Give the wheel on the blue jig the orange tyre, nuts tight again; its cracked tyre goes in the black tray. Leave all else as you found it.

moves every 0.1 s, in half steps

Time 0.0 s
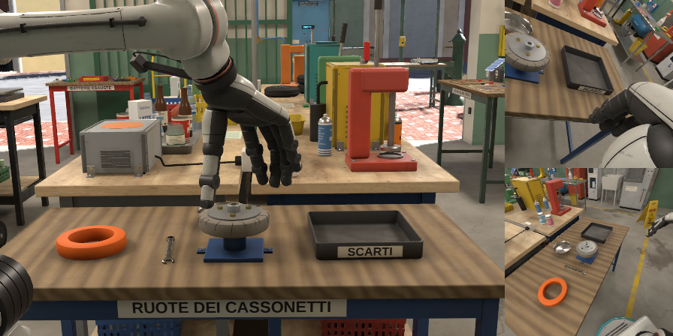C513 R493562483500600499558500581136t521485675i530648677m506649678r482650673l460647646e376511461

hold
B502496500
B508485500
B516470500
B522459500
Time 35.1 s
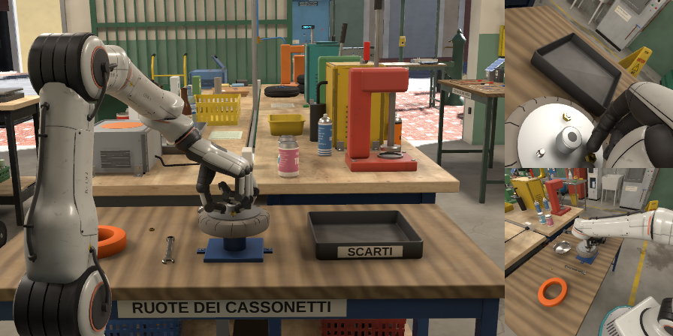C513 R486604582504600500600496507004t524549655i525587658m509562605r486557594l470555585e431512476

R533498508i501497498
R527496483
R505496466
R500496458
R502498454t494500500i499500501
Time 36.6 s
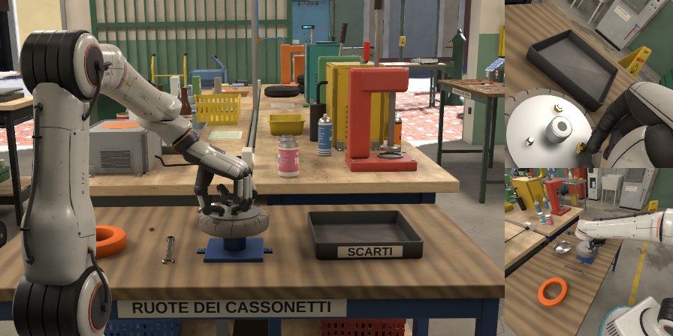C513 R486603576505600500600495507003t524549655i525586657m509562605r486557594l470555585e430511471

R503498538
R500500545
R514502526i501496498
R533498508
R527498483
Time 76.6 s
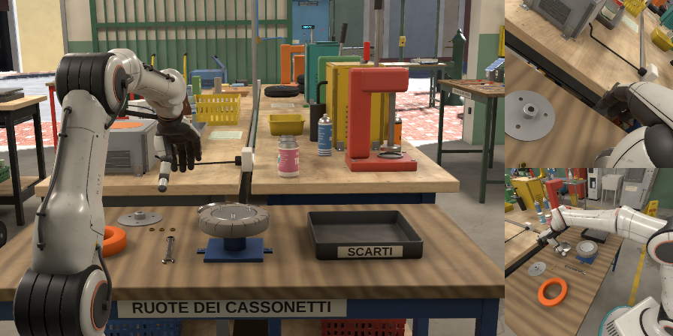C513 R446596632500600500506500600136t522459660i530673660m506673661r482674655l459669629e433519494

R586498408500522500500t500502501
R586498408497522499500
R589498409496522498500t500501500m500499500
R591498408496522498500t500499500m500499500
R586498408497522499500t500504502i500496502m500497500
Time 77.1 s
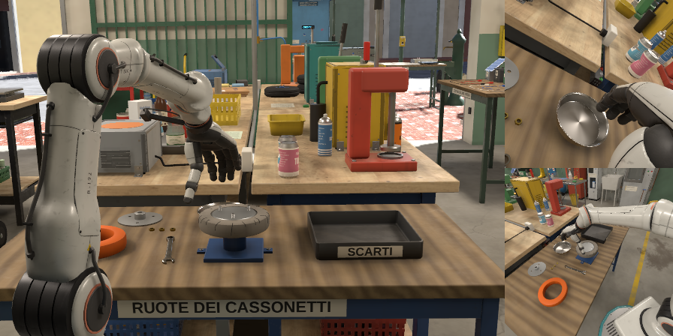C513 R472596605500600501529499596136t522463663i530669663m506669664r482670659l460666631e434512475

R580508417497520499500t500501500i501500500m500501500
R565528431496516498500t500504502i500497501m500499500
R542548455496510498500t500499499i500502499m500501500
R521558480
R506554494499502498500m500501500
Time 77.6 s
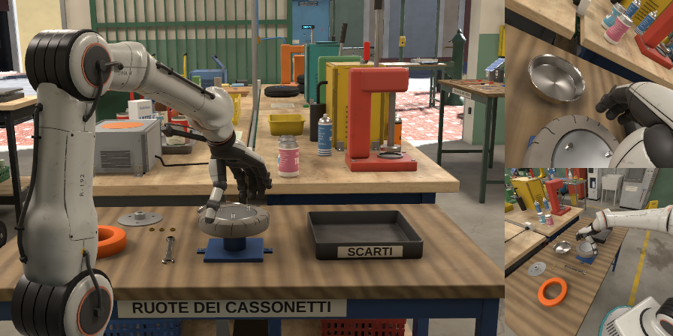C513 R486603590499600500541500591136t522465664i530667664m506668664r482670659l460666631e433511469

R499540498
R499522498
hold
hold
hold
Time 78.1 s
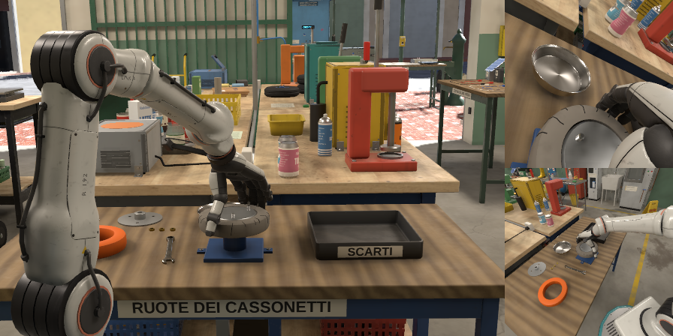C513 R486611590500600500541500591136t521464663i530668663m506669665r482670659l460666631e434511470

Rt500505503i500496504m500495504r500494504l500495505
hold
Ri500495504m500495504r500494504l500495505
Ri500493504m500495504r500496504l500495504
Ri500498501m500495504r500496503l500495504
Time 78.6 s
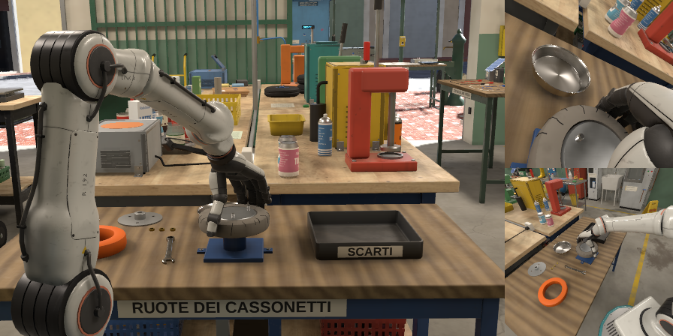C513 R486611590500600500541500591136t521469666i530664668m506663669r483664664l460659637e434511470

Rt500501500m500495503r500495503l500495504
Rt500504502m500499500r500494504l500493505
Rt500504503l500490507
Rt500504503r500496503
Rr500494503
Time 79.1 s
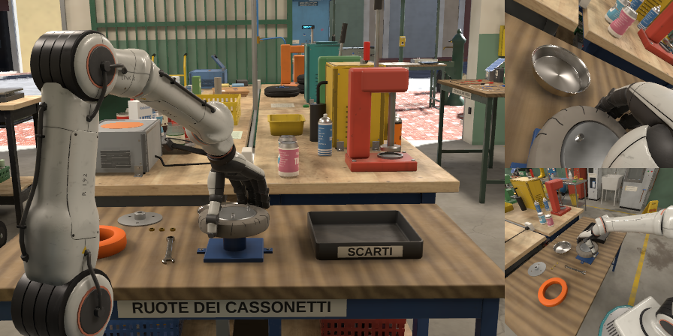C513 R486611590500600500541500591136t521473669i530663668m506662671r483657669l460646646e434511470

Rt500510503i500493503m500495501r500499500l500508495
Rt501524506i500486505m500491502r500501499
Rt501535507i500481506m500488503
Rt500531506m500487503r500495501
Rt499531506i499480507m500484504r500491503l500499501
Rt499530505
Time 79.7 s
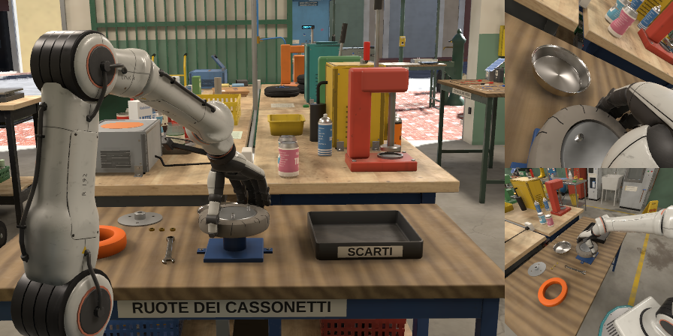C513 R486611590500600500541500591136t522479671i530661669m505662671r482657669l460653642e434511470

hold
hold
R501480497
R502456499
R508424502t497530506m501484503r501492502
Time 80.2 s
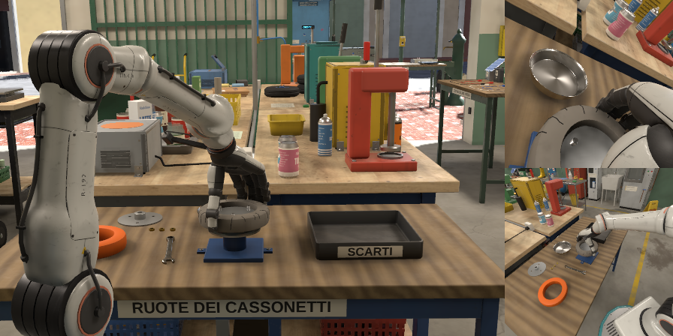C513 R486605590500600500541500591136t523478671i530661669m505661672r482656669l460651643e434511469

R522406501
R564432507499504498500t495531505
R606470514500506500500
R627498517500506500500
R629496518502506499500
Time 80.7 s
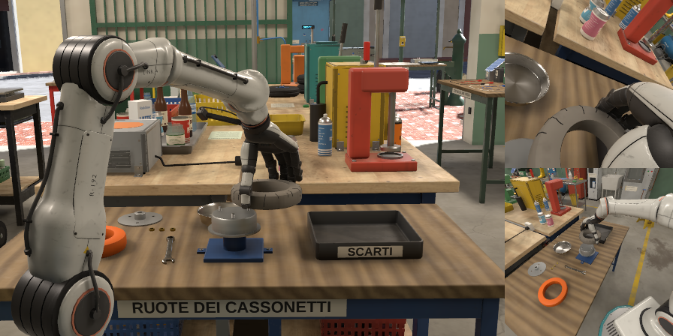C513 R509595593499600499544501590136t522478671i530660669m505661672r482656669l460651643e440513476

R627494517502506499500
R628492516501508497500t495530505r502492502
R627492515502508496500
R627494517502508496500
R624498517502506496500
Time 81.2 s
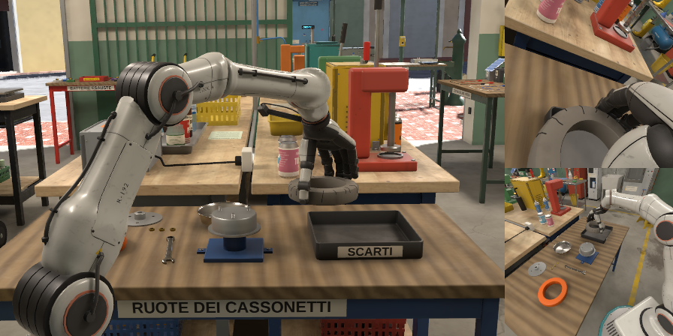C513 R544595598499600499550502587136t522478671i530660669m505661672r482657669l460651643e459524491

R621506516502506496500
R607528513502506496500
R583550512503506498500
R545556507t495529505m502484503r502491503
R515546502502502496500
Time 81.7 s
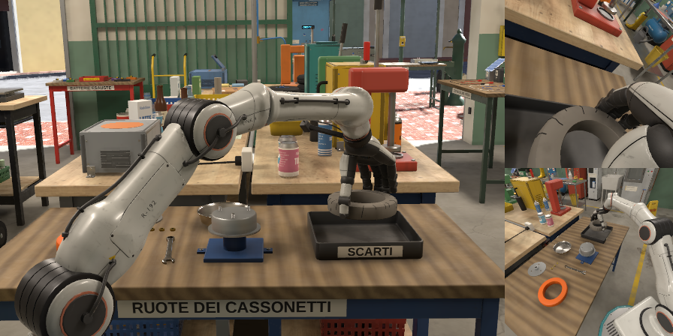C513 R565607601498600499553501585136t521478671i531660669m506661672r483657669l460651643e476540501

R500524500
R497504499
Rt496529505i498481506r501489503
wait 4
R497494499
Rt497528505m501484503
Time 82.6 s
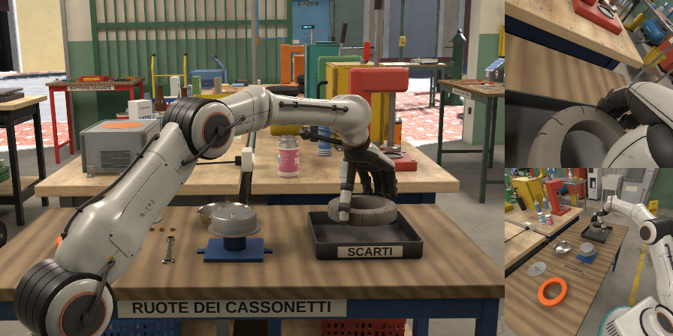C513 R565609601500600500554500584136t521478671i531660669m506661672r483657669l460651643e476539500

hold
hold
R500516496
R501538494
R502552496
R501546497
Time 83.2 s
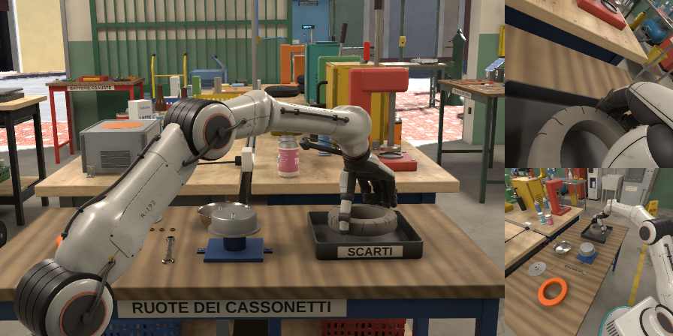C513 R566617601500600500554500584136t521478671i531660669m506661672r483657669l460651643e476540501

R499536498
R499526498
R499518498
R498512497t497527505i497480506r502488503
hold
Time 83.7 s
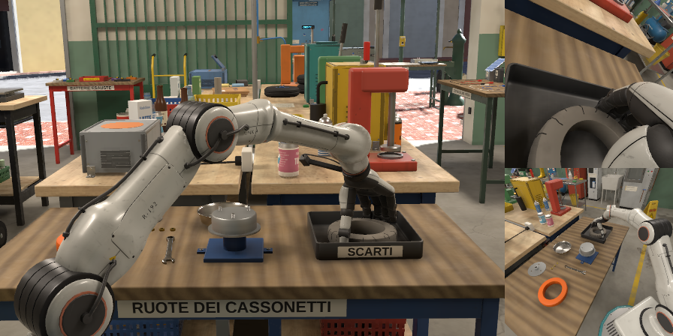C513 R566625601500600500553500584136t521478671i531660669m506661672r483657669l460651643e477541501

R499496498
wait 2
R499498498t499513503i498491504m500492502r501495502
R499496498t499500500i500500501m500500501r500500501l500501500
R499494498t500499499i500501499m500501499r500501499l500501499
Rt499498498i500500499m500501498r500501499l500502499
R499494498t499498498i500500498m500502497r500502498l500503498
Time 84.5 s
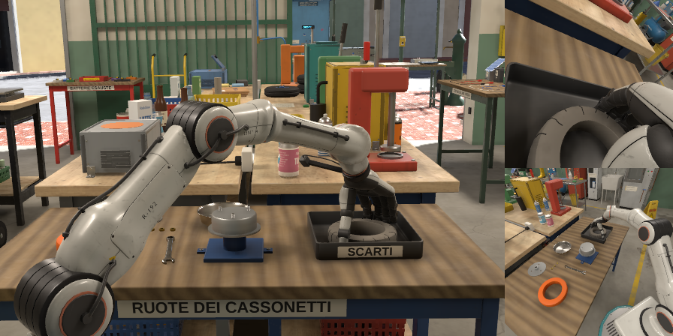C513 R566625601500600500554500584136t522476670i530662668m505663671r482658669l460652642e477541501

R499490498t497498499i500502498m500503498r500503498l500503498
R499478498t506490494i500509493m500508493r501507493l500510492
R499460498t503490495m500506494r500507493l501511491
R499434498t499492495i499505496r500509493l500510491
R496412498t496496498i499500501
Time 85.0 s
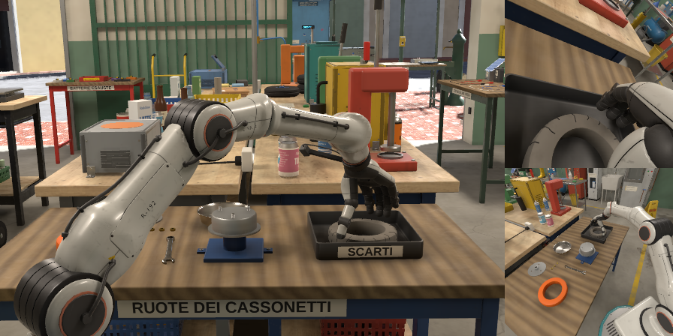C513 R566617601500600500554500584136t524465664i530671661m505670664r483666661l461664633e476540501

R486394497500498500500r500504498
R468396499500496500500
R431424499500492500500m500499500
R395460498498486501500
R379488498498484501500
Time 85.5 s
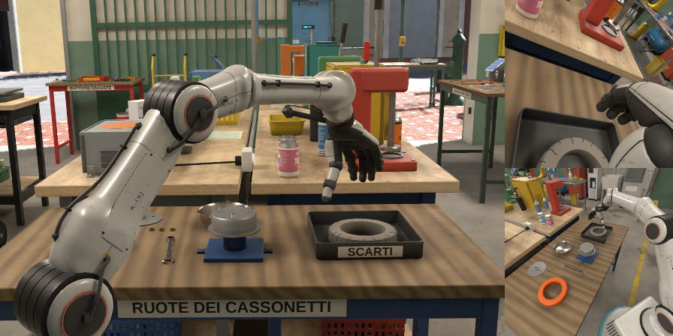C513 R552595601500600500548500588136t521463663i530669663m505670664r482670659l460666631e467530496

R373496497498484501500
R375500496498484501500
R376500498499484503500
R376500498499484503500
R375500496499484503500
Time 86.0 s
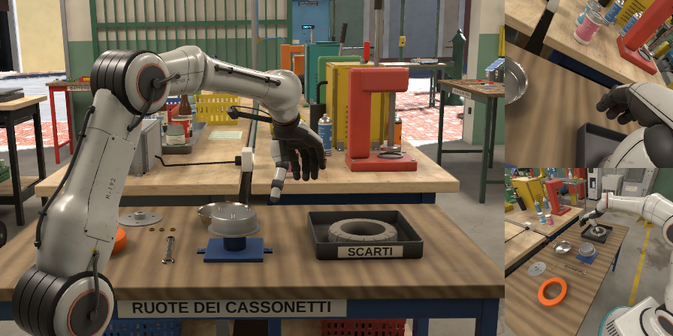C513 R519595601501600500535499594136t521463663i530669663m505670664r483670659l460666631e449518485

R373500497499482503500
R375500496498482501500
R373500497498484501500
R373500497499484503500
R376500498499484503500
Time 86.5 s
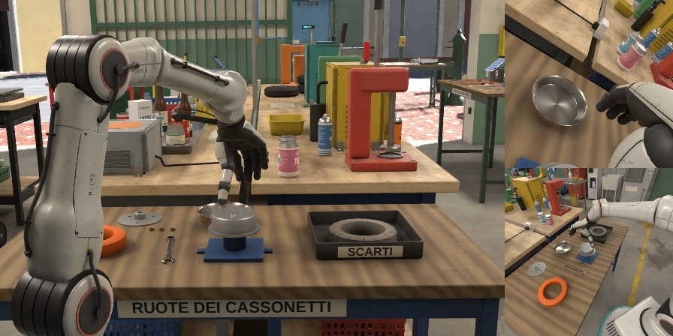C513 R485595600502600500520499598136t521463663i530669663m505670664r483670659l460666631e437512475

R375500496499484503500
R375498496499484503500
R375498496499482503500
R376498498499484503500
R377500497499484503500
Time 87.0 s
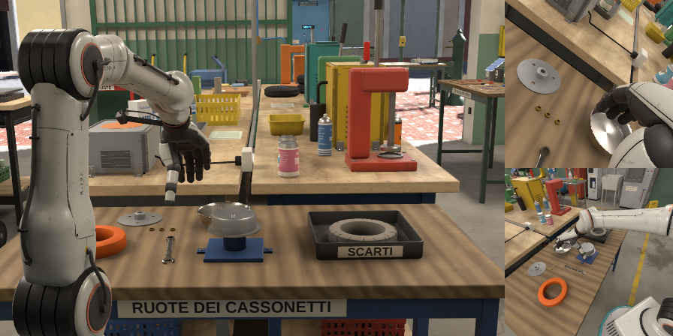C513 R451595600502600500505500600136t521463663i530669663m505670664r483670659l460666631e430510468

R377500497499484503500
R375498496499484503500
R377498497499484503500
R376502498499484503500
R380510497499484503500
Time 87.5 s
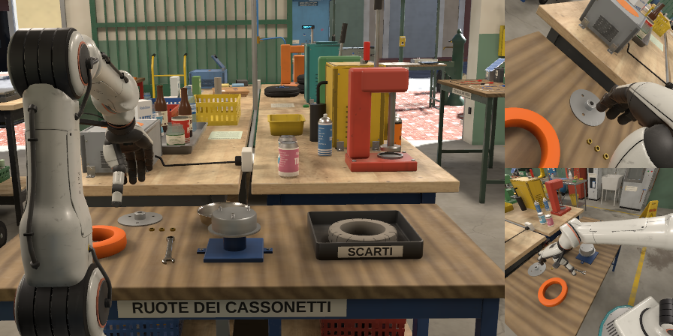C513 R420595600502600500491500600136t521463663i530669663m505670664r483670659l460666631e427510466

R387524497500484504500
R418550497500488504500
R448572497
R476570499499498503500
R493554500
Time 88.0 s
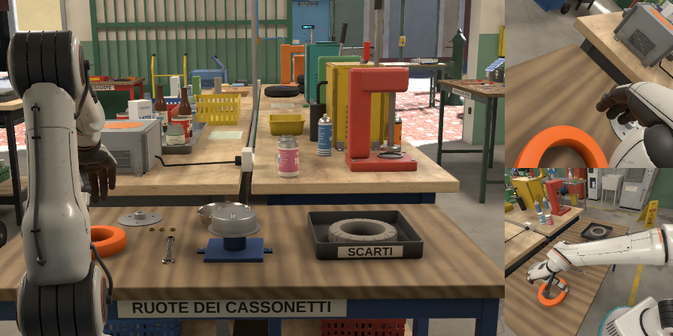C513 R397609599501600499481501598136t521463663i530669663m505669664r483670659l460666631e424511472

R502526499
R503508498
hold
hold
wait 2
R503498498
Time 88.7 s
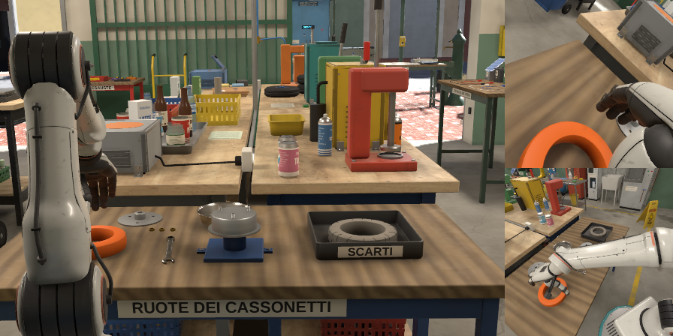C513 R397612599501600499481501598136t521463663i530669663m505669664r483670659l460666631e424511473

hold
hold
hold
R499520498
R496544498501500502500
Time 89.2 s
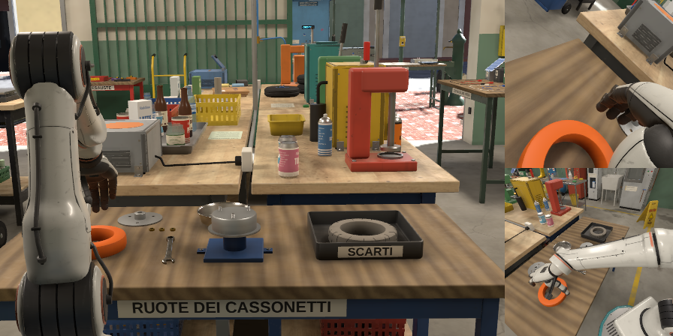C513 R397614600501600500481500598136t521463663i530669663m505669664r483670659l460666631e424511473

R498556497
R501550497
R501540497
R501528497
R502512499
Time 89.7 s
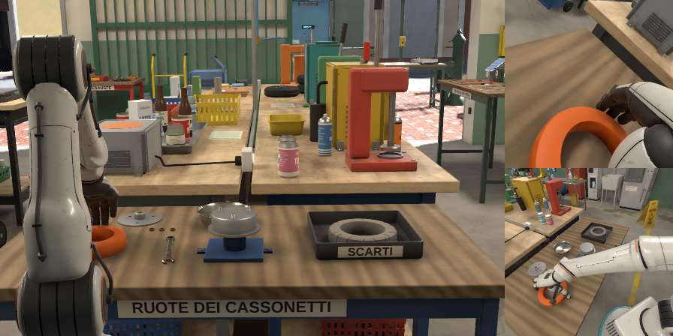C513 R396626599500600500481500598136t521463663i530669663m505669664r483670659l460666631e423512478

R502502499
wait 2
Rt500506502i500494504m500496504r500494504l500498502
hold
Rt500505502i500494504m500495504r500495504l500498502
Rt500503502i500495504m500495504r500496504l500498502
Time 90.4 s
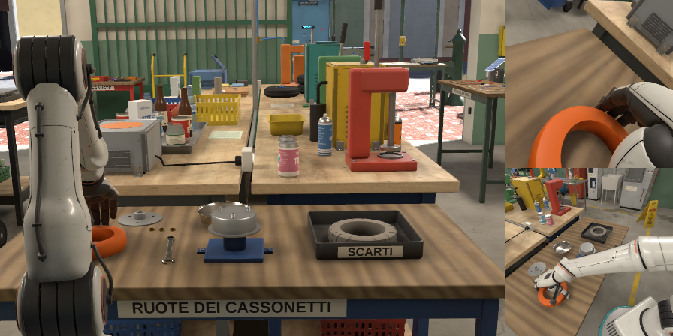C513 R396627599500600500481500598136t521469665i529664667m505665668r483665663l460664632e423513479

Rt500502502m500495504r500496503l500498502
Ri500501499m500495503r500494504l500498502
Rt500503502m500494504r500494504l500497503
Rt500498498m500495503r500495503l500497503
Rt500504501i500496502m500498500l500494505
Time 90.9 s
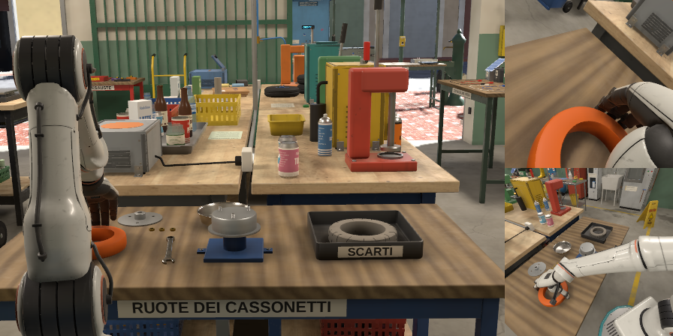C513 R396627599500600500481500598136t521471667i530664667m505660672r483658668l460661635e423513478

Rt501517505i500489505m500495499l500492506
Rt501532509i500482507m500492500
Rt501533508i500483506m500490502
Ri499482506m500488502r499499501l500498501
R502500499502500499500t500531507i499481507m500487503r500498501
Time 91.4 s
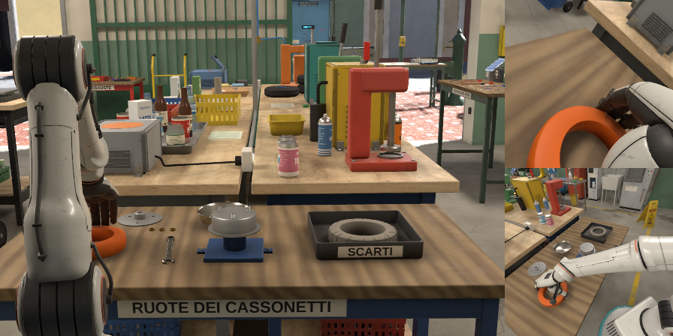C513 R396627599500600500481500598136t522477669i530660669m505659672r483656669l460653642e423513478

Rr500494502
R501500497t498529506r501493502
hold
R501490497
R502470499
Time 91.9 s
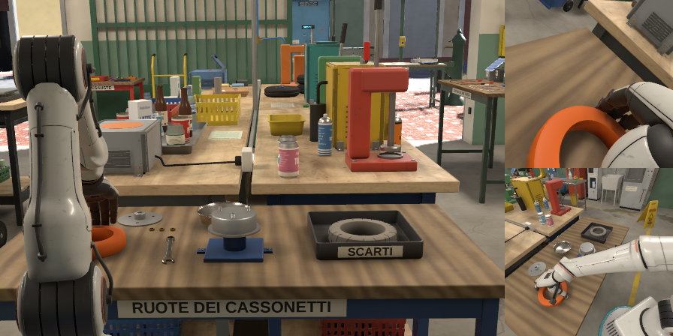C513 R396626599500600499481501598136t523478671i530661669m505660672r482656670l460652643e423512478

R500438500t496528505m501485502
R502408499
R515390498500502500500
R536386497500506500500
R566400492500512500500
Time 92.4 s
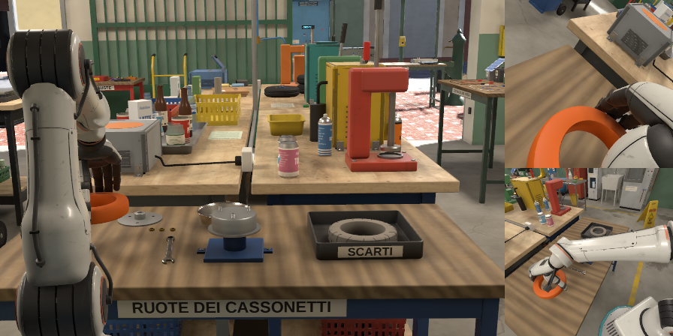C513 R401601599500600500484500599136t523478671i530661669m505660672r482656670l460652643e425510469

R597432489500518500500t495527505i499479507m502485503
R617464488500522500500
R626486487499524498500
R627496484499526498500
R630496485501526497500
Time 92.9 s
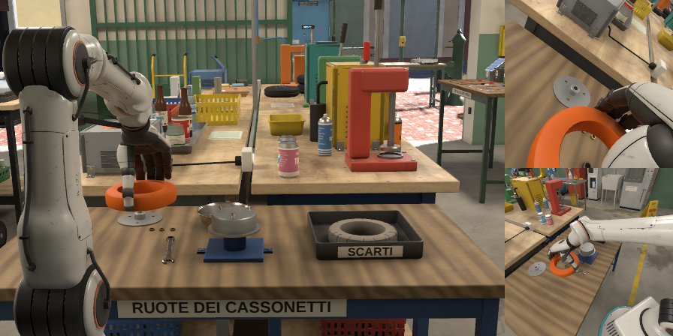C513 R433595595499600500506500600136t521478671i531661669m506660673r482656670l460652643e427510461

R625496485501524497500
R628498486498526497500
R628498486498526497500i497479506r502493502
R627498484501524497500
R623496485501524497500
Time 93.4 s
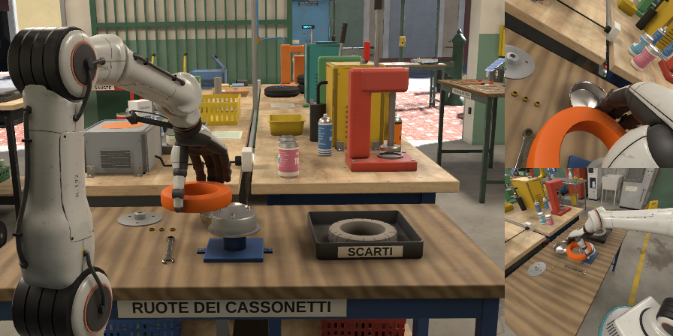C513 R464596592498600500527500596136t521478671i531660669m506660673r483656670l460652643e429510462

R612496486500522496500t496526504m501484502
R592498489500518496500
R570496491500514496500
R541494493501508497500
hold
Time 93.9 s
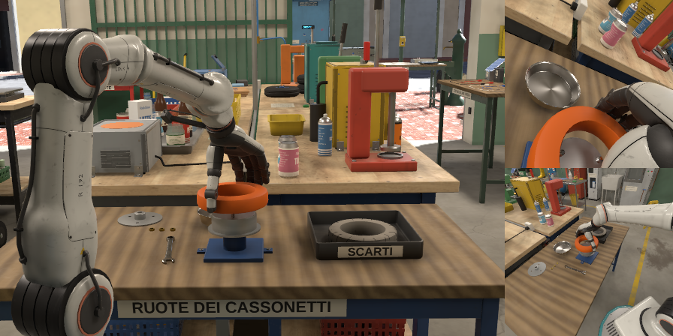C513 R486596590499600500541500591136t521478671i531660669m505660672r483656670l460652643e432510466

R503494498
Rt496525505r502492502
hold
R499508498
R499530498501500497500
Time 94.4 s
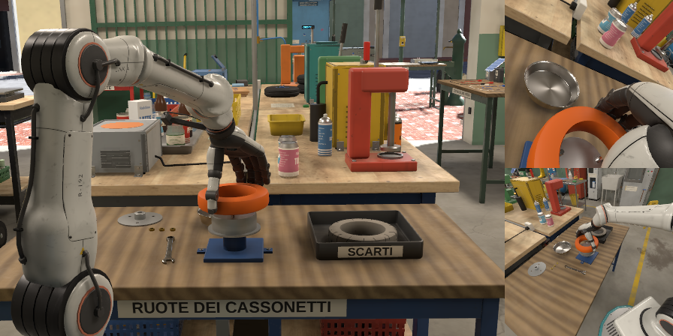C513 R486597590500600500541500591136t521477670i531660669m505659672r483655670l460652643e432510467

R499548498
R501552497
R501546497t496525504i496480506
R500532496
R500516496
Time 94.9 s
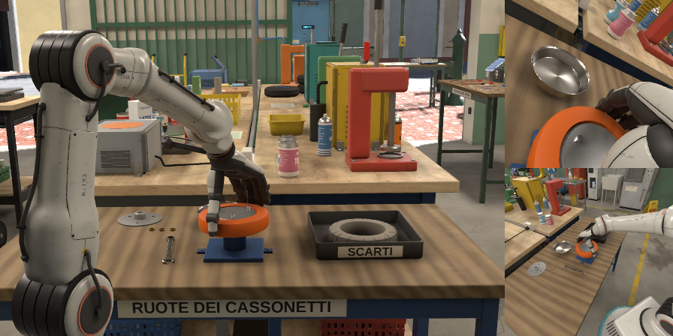C513 R486610590501600500541499591136t521478671i530660669m505660672r482655670l460652643e434511470

hold
hold
R501502497t498517504i498484505m502488502r502494502
R499500498t499506501i499495502m501496501r501498501
Rt500499500i500501500m500501500r500501500
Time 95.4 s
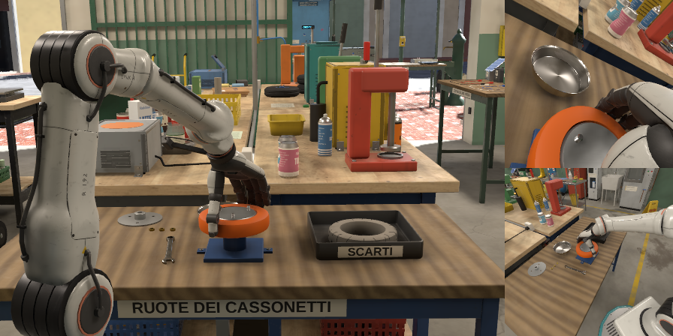C513 R486610590500600500541500591136t522477670i530661669m505661672r482656670l460652643e434511470

R498498497t500499499i500501499m500501499r500501499l500502499
R501496497t500498499i500501499m500501498r500502498l500503498
R501492497t497498498i500501498m500502497r500502498l500503498
R501478497t499495497i500505495m500506494r500508494l500507495
R499460498500500500500t503488494i500509492m500509493r500512491l500511491
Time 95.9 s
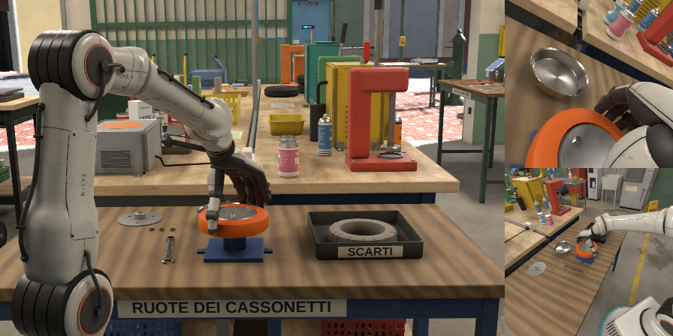C513 R486608590501600500541500591136t520472668i530666665m505665667r482662665l460658638e434511469

R497438499t505490495i500507495m500506495r500509493l500510491
R492424505500496500500t499494496i500503499r500506495l500506494
R466438533500478500500t498498498i500498502
R438464563500460500500
R426488575498452501500
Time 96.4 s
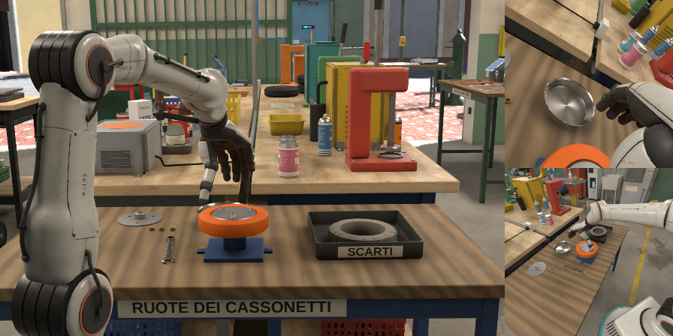C513 R477593599501600500522500598136t522465663i530669662m505670664r482670658l461662634e433511470

R431496571501454502500
R447500555501466502500
R459500540503476501500
R478500518504486502500
hold
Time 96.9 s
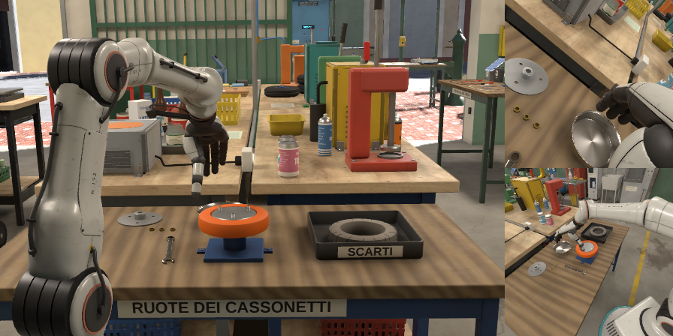C513 R466593610502600500497500600136t522465663i530669663m505670664r482670658l461662634e436514481

R501500497
hold
hold
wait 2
R500498496
hold
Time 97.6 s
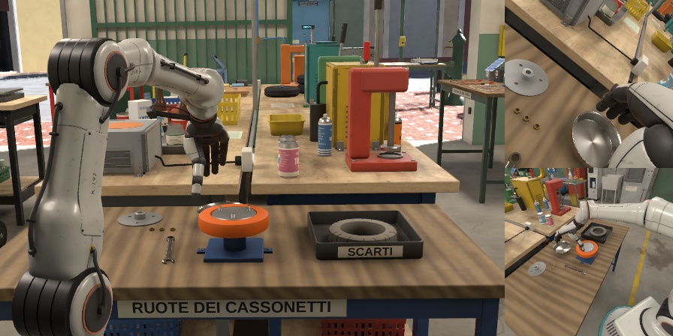C513 R466594610501600501497499600136t522465663i530669663m505670664r482670658l461662634e436514481

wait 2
Rt499499500i499499502m500498501
Rt500503503i497495505m500479503r500487505l499502498
Rt503509507i494488510m501425491r500444505l501473514
Rt496517510i493485510m502404462r502398471l505422510
Rt499517509i494481509m503422445r503405438l509397472
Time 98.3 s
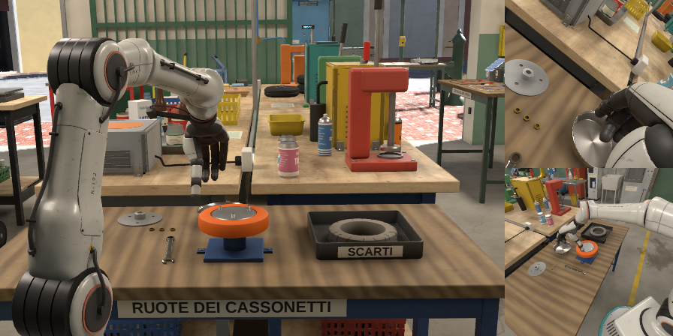C513 R466594610501600501497499600135t522473670i524659672m506598655r481610661l462630650e436514481

Rt503511506i497489505r504447439l508425436
R501498497500500500500t502505502r502487462l504470444
Rm501497490l501498472
Rm500498493r501500493
hold
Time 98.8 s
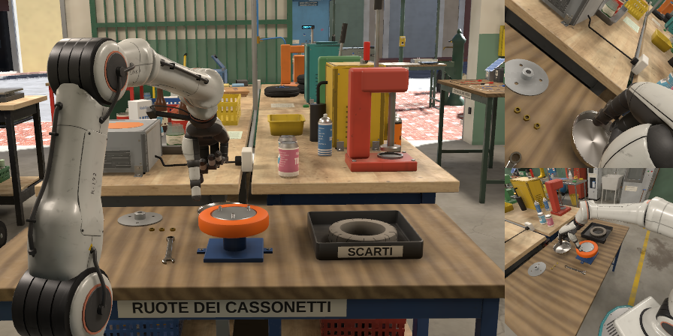C513 R466594610500600500497500600100t521484675i521648676m509562607r486557596l469555586e436514481

Rt500504501i500497501r500500498l501500498
R488498510500496500500t500510502i500488502
R468498532500492500500t500515502i500483502
R449498551500486500500t500512501i500486501
R437498561503482501500i500489500
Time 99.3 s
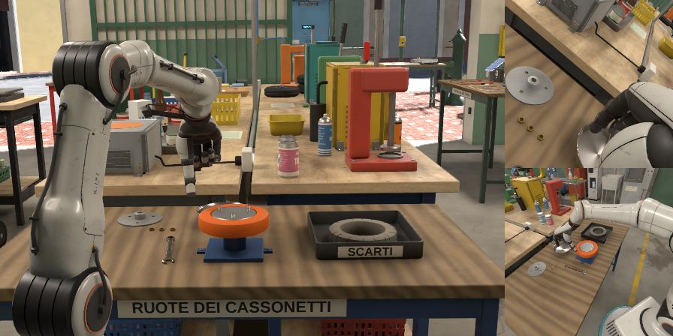C513 R461594615500600500493500600081t521495677i522633678m508562606r486557594l470555585e437516487

R433498566503482501500i500490499
R429496568503482501500t500502498i500490500
R430498570504480502500t500508499i500489500
R432498569506480501500t500510500i500487494
R432498569506482501500t500511500i500489491
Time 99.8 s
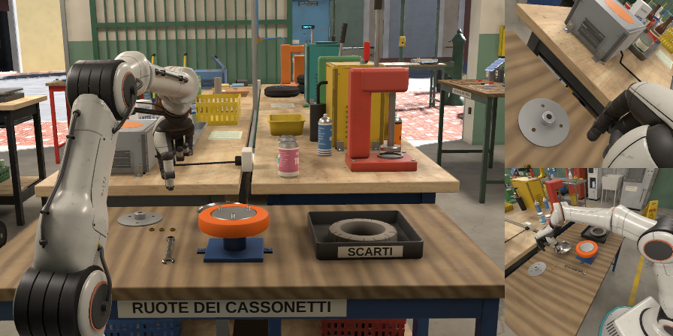C513 R441594636500600501474499596059t522507677i522614677m508562606r486557594l470555585e436524503

R429496568504482502500t500511500i501489482
R433500566504482502500t500510499i502489483
R434506568505480504500t500510495i501496491
R443526559505484504500t500510489i501497496
R456556547504488502500t501511481i500499499
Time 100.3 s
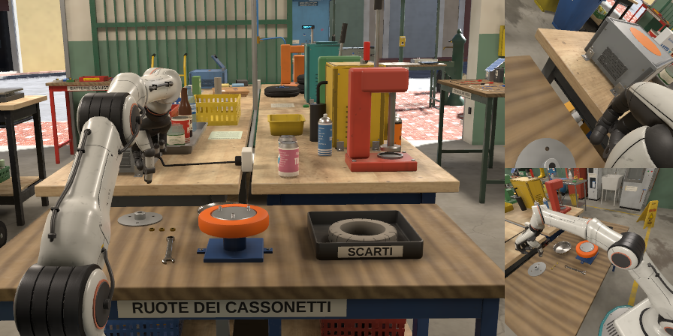C513 R423597655499600502458497591036t522524672i523601658m508562606r486557594l470555585e433540522

R474576526504492502500t501510482
R489586509t500506495i500497499m500500499
R500576500t500508501i502490497m500500496r500500497l500501497
R503558498t501501498i500499500m501500500r500500501l501500500
R503534498m500500501r500500501l500500501
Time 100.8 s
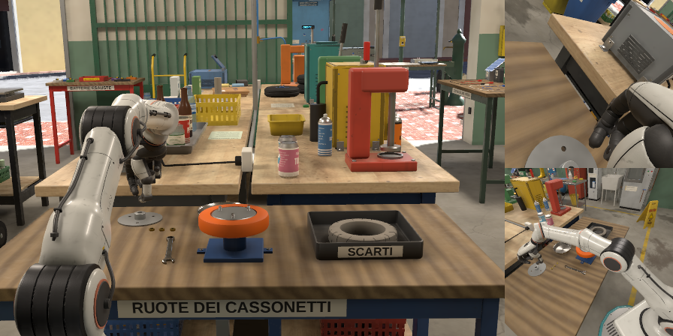C513 R419617659498600503454496589019t523537659i525593655m509561603r486557592l470556583e432545526

Rt500496499i499503501
Rt500499499i500502500
hold
hold
R500510496500498500500
